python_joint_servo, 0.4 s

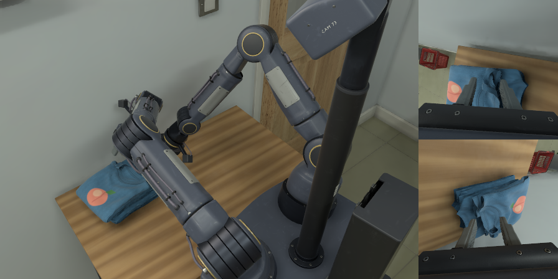R joints -13 52 6 101 -39 3 56, 533 45 155, 38 47 -80, 0 86 51, 42. L joints -12 74 22 56 -79 72 -129, 667 68 155, 35 41 -84, 0 -90 -44, 42. Torso joints 588. Base. Camera -217 541 1105, 50 -52 -69, -73 -68 -2
right.servo_j([-0.227, 0.914, 0.112, 1.769, -0.678, 0.048, 0.979])
right.gripper.move(0.042)
left.servo_j([-0.206, 1.293, 0.379, 0.981, -1.374, 1.258, -2.250])
left.gripper.move(0.042)
torso.move(0.588)
base.move(0.000, 0.000, 0.000)

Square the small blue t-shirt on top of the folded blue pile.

right.servo_j([-0.202, 0.920, 0.114, 1.792, -0.679, -0.016, 0.975])
right.gripper.move(0.036)
left.servo_j([-0.224, 1.307, 0.360, 0.977, -1.386, 1.274, -2.240])
left.gripper.move(0.036)
